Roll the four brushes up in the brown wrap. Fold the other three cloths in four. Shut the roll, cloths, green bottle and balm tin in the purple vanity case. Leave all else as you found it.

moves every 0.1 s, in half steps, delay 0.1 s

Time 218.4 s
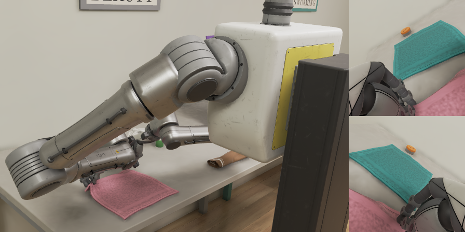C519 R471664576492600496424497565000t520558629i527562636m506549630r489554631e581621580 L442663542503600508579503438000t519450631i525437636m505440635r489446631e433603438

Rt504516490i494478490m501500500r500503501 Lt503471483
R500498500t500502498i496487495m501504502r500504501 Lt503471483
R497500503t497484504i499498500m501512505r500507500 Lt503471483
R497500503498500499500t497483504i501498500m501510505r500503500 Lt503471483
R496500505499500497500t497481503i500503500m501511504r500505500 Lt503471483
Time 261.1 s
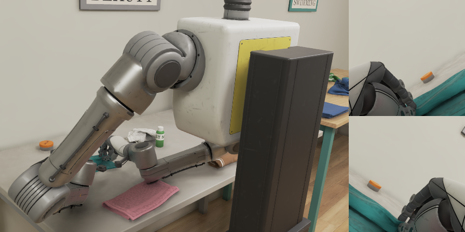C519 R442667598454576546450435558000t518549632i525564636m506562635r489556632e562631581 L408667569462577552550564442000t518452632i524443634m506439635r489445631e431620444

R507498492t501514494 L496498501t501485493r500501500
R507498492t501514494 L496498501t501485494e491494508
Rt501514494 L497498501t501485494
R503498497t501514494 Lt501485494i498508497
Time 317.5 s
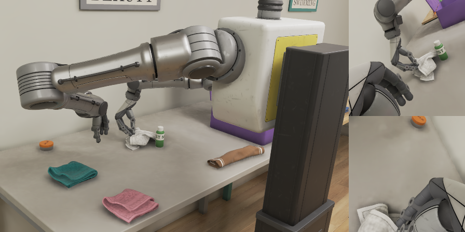C519 R462662656541591494409541500000t517544635i525556636m506555635r489552632e546589635 L439644596511598519484520403038t514477634i525422635m507422635r488422631e423569480

Rt501509497i498495498m500498499
Rt502519493i497490496m500496497
Rt503527489i496486494m500493496
Rt503526490
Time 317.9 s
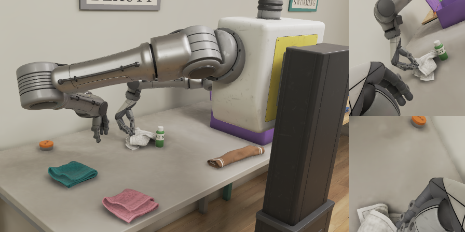C519 R462662656541591494409541500000t518545635i525553635m506553635r489552632e546589635 L439644596511598519484520403038t514477634i525422635m507422635r488422631e423569480

Rt503526490
Rt503525490
Rt503524490
Rt503523490
Rt502521492i494488495m499495497
R503496499t501510496i496494498m499500499r500504500
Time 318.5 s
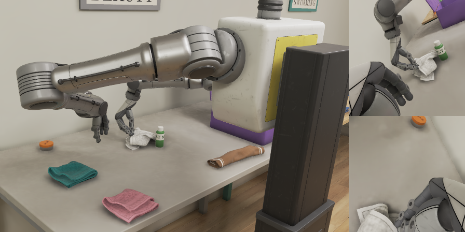C519 R462662656541591494409541500000t518548635i528554636m507552635r489552632e546589635 L439644596511598519484520403038t514477634i525422635m507422635r488422631e423569480

Rt500501499i498498499m499501500
R501496498t499495499i500504499m500506500r500507500
R501496496501500498500t500498499i499501499m500503500r500502500
R501494496t499496500i501507501m500505501r500504500
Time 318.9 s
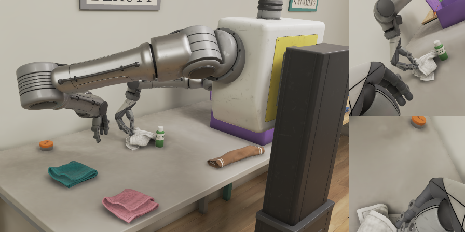C519 R461661656541591494409541500000t517544635i525556636m506556635r489557631e546589634 L439644596511598519484520403038t514477634i525422635m507422635r488422631e423569480

R501494496499498497500t500499500i500501500m500501500r500501500
Rt499496500i500503500m500504500r500504500
R503496499501500498500i499501499
Rt499494500i499506500m500506500r500506500
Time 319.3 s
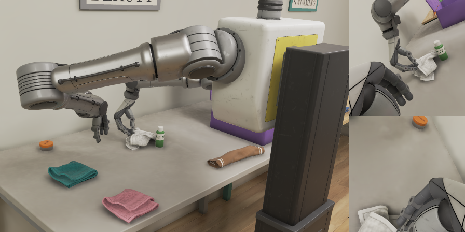C519 R461661656543590494410543499002t517541634i525559636m506560635r489560631e544588634 L439644596511598519484520403038t514477634i525422635m507422635r488422631e423569480

R504496499501500498500t500498500i500502500m500502500r500502500
Rt499496500i500504500m500504500r500504500
R504498499501500498500t500498500m500502500r500502500
R504498499501500498500t499495500i500505500m500505500r500505500
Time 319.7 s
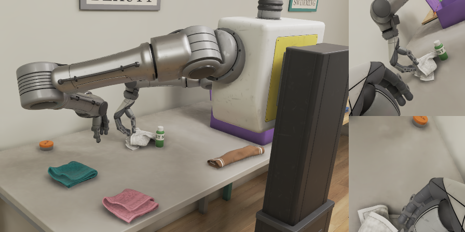C519 R461661656544590495410544499011t516537634i525564635m507564635r489565631e543587633 L439644596511598519484520403038t514477634i525422635m507422635r488422631e423569480

R507496498499500497500t500498500i500502500m500502500r500502500
R507496498499500497500t499496500i500504500m500504500r500504500
R507498498501500498500t500498500i500502500m500502500r500502500
R507498498501500498500t499495500i500505500m500505500r500505500
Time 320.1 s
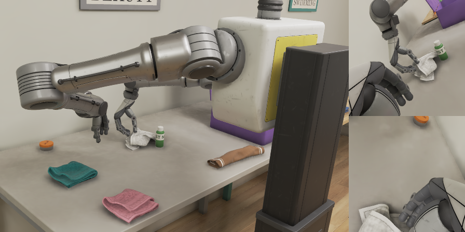C519 R461660656546589494411546499019t516533634i525568635m507568635r489569631e543587633 L439644596511598519484520403038t514477634i525422635m507422635r488422631e423569480

R509498499501500498500t500498500i500502500m500502500r500502500
R509496499501500498500t499495500i500505500m500505500r500504500
R509496499499500497500t500498500i500502500m500502500r500502500
R508498501499500497500t499495500i500505500m500505500r500505500
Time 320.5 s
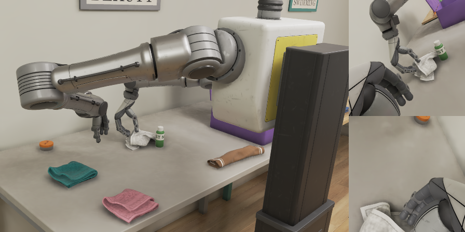C519 R462660655547588495412547499028t515529634i525573635m507573635r489573631e543587633 L439644596511598519484520403038t514477634i525422635m507422635r488422631e423569480

R508498501501500498500t500498500i500501500m500501500r500502500
R507498498501500498500t499496500i500504500m500504500r500504500
R507496498501500498500t500498500i500502500m500502500r500501500
R507496498t499495500i500505500m500505500r500505500
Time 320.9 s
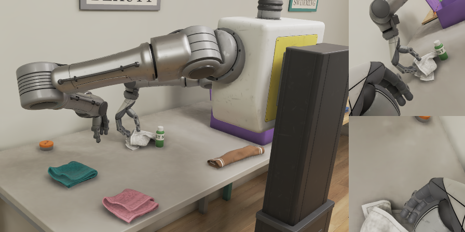C519 R463660656549587494413549499035t514525634i525576635m507576635r489577631e542587633 L439644596511598519484520403038t514477634i525422635m507422635r488422631e423569480

R509498499t500498500i500502500m500502500r500502500
R508498501501500498500t499496500i500504500m500504500r500505500e490490497
Rt499494500i500506500m500506500r500506500
R504496499t499491500i500509500m500509500r500509500
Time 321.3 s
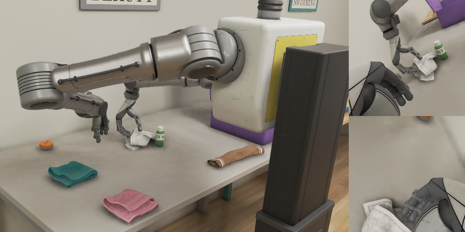C519 R464660656550587495413550499043t514521634i525581635m507581635r489581631e543586633 L439644596511598519484520403038t514477634i525422635m507422635r488422631e423569480

Rt498490500i500510500m500510500r500510500
hold
hold
hold
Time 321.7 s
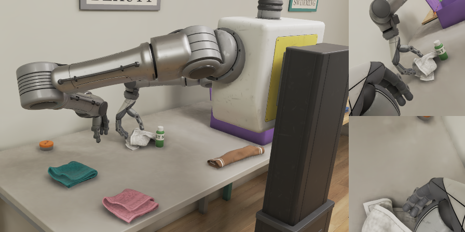C519 R464660656550587495413550500065t512511634i525591636m507592635r489592631e543586634 L439644596511598519484520403038t514477634i525422635m507422635r488422631e423569480

R509500499
R515504499r500499500
R521504499t500505499i500497500m500499500
R524502497t500500499i500499500
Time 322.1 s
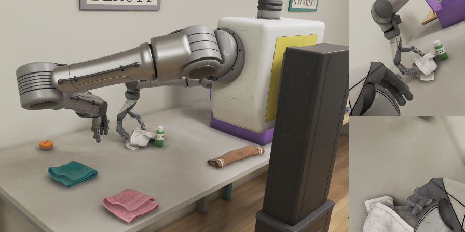C519 R467661656550587495413550500062t512513634i525590635m507591635r489592631e545587635 L439644596512598519484520403038t514477634i525422635m507422635r488422631e423569480

R526500498t500501500i500498500m500498500r500497500
R528500499r500498500
R530498499
R532498500t500501500m500499500
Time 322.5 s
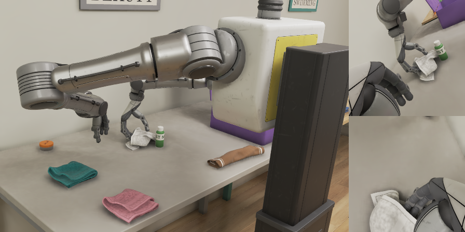C519 R471662655550587495413550500062t512512634i525589636m507590635r489590631e552590638 L439644596512598519484520403038t514477634i525422635m507422635r488422631e423569480

R525498500t500504500i500498500m500499500r500496500
R521498500t500501500i500499500r500499500
R513498500498500499500
R506498500r500502500
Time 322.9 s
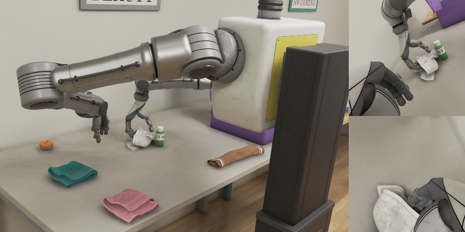C519 R475662656550587495413550499059t513514634i525588636m507589635r489588631e556591640 L439644596511598519484520403038t514477634i525422635m507422635r488422631e423569480

hold
hold
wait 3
R500500500
hold
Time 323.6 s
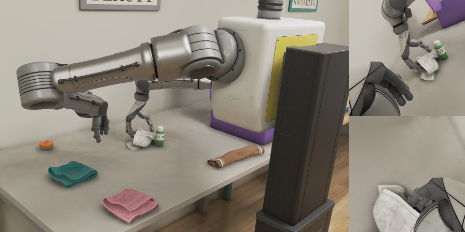C519 R475662656550586494413550499060t512513634i525588636m507589635r489589631e556591640 L439644596511598519484520403038t514477634i525422635m507422635r488422631e423569480

R503498499
hold
hold
hold
Rt500501500m500499500r500499500
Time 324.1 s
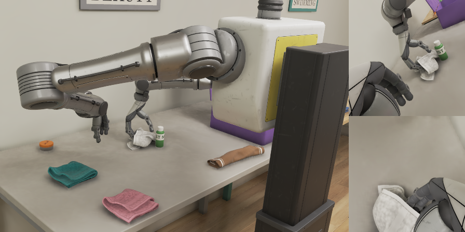C519 R475662656550586495413550499059t512513634i525588636m507589635r489589631e556591640 L439644596511598519484520403038t514477634i525422635m507422635r488422631e423569480

R504496499i500498500m500498500r500498500
R506496500501502498500t500503500m500499500r500496500
R506496500t500509499i500495500m500498500r500494500
R506496500499500496500t500502500i500498500m500497500r500498500
R506494500499500496500t500503500i500498500m500498500r500497500
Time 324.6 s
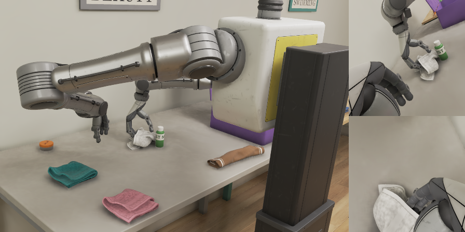C519 R476661656551586494414552500051t513519634i525584636m507587635r489584632e556590640 L439644596511598519484520403038t514477634i525422635m507422635r488422631e423569480

R506494500t500509499i500494499m500495499r500495500
R506496500501502498500t500502500i500497500m500497500r500497500
R506496500501502496500t500501500i500497500m500495500r500498500
Rt500502500i500498500m500499500r500497500
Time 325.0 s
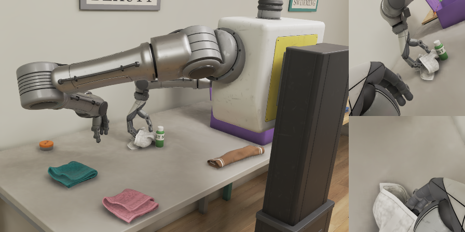C519 R476661656553584494416554501044t514522634i525581635m507582635r489581632e555590640 L439644596511598519484520403038t514477634i525422635m507422635r488422631e423569480

R504496499499500497500t501511498i499494499m500498499r500496500
R504496499499500497500t500501500i500498500m500498500
R502494501501502498500t500500501i500498501m500496501
R500496500501502498500t500499501i501498501r500497500
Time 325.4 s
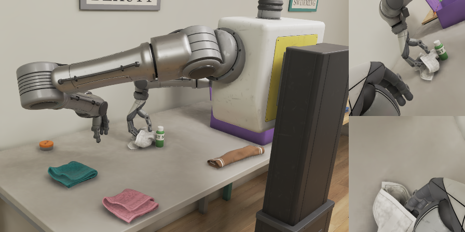C519 R477660656555583493417555501037t515526634i525577635m507579635r489577632e554589640 L439644596511598519484520403038t514477634i525422635m507422635r488422631e423569480

R501496498i500496500m500495500
R499496497501500498500t500503499m500498499r500496500
R499496497501500498500t501511498i499493499m500496499r500495500
R499496497499502497500t502518495i499490497m500495498
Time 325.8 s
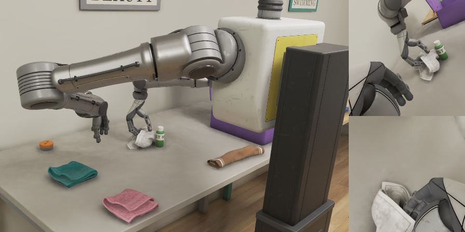C519 R476660656556582493418557502023t516533633i524571635m506574635r489572632e552588639 L439644596511598519484520403038t514477634i525422635m507422635r488422631e423569480

R500496500t501519495i499489497m500495499r500497500
R498496499t501514496i499492498m500495499r500497500
R498498499501500498500t499507498m500496500r500497500
R498498499t499506498i500495499m500496499r500496500
